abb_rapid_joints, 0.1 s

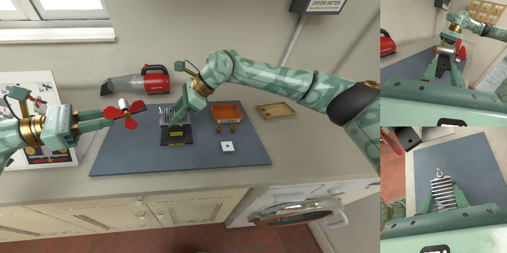R joints 93 28 -84 90 -91 68 -52, 518 19 1039, 0 66 -75, 100 0 0, 44. L joints 17 44 4 124 -94 68 -58, 450 186 1100, 39 -91 -14, -92 -40 1, 32. Torso joints 316. Base. Head -5 46. Camera 155 -6 1353, 69 -6 -72, -8 -100 0
T_ROB_R: MoveAbsJ [93.5,27.7,-83.8,90.5,-91.2,67.8,-52.0], vmax, fine, tool0;
T_ROB_R: g_MoveTo 43.8;
T_ROB_L: MoveAbsJ [17.3,43.5,3.7,124.1,-93.5,68.2,-58.0], vmax, fine, tool0;
T_ROB_L: g_MoveTo 31.6;
Set_torso [316.1];
Set_base [0.0,0.0,0.0];
Set_head [-4.6,45.9];

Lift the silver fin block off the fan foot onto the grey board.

T_ROB_R: MoveAbsJ [93.9,27.7,-83.6,90.4,-90.9,68.2,-52.1], vmax, fine, tool0;
T_ROB_R: g_MoveTo 33.5;
T_ROB_L: MoveAbsJ [17.2,43.5,3.8,124.1,-93.5,68.1,-58.1], vmax, fine, tool0;
T_ROB_L: g_MoveTo 0.0;
